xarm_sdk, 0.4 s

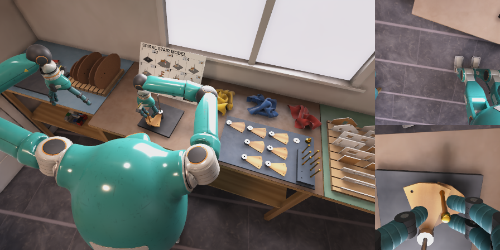R 424 35 128, 1 0 -100, 26 97 0, 20, tips 0 -19 145, 12 18 147, -12 18 146. L 322 331 326, 0 0 -100, 0 -100 0, 126, tips 0 75 145, 12 -74 147, -12 -74 147. Base. Camera -240 -209 992, 57 3 -82, 6 -100 0
right.set_servo_cartesian([423.6, 35.2, 127.5, -179.9, 0.5, 165.0])
right.set_gripper_position(136)
right.move_thumb(0.0, -19.2, 145.1)
right.move_index(11.5, 17.9, 146.7)
right.move_middle(-11.5, 18.1, 146.4)
left.set_servo_cartesian([321.5, 330.9, 326.4, -179.7, 0.0, 0.0])
left.set_gripper_position(850)
left.move_thumb(0.0, 75.1, 145.4)
left.move_index(11.5, -74.0, 146.6)
left.move_middle(-11.5, -74.0, 146.6)
base.move(0.0, 0.0, 0.0)

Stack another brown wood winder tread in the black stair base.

right.set_servo_cartesian([423.9, 32.8, 199.9, -180.0, 0.4, 163.9])
right.set_gripper_position(254)
right.move_thumb(0.0, -28.0, 145.1)
right.move_index(11.5, 26.7, 146.7)
right.move_middle(-11.5, 27.0, 146.4)
left.set_servo_cartesian([321.5, 331.0, 326.5, -179.7, 0.0, 0.0])
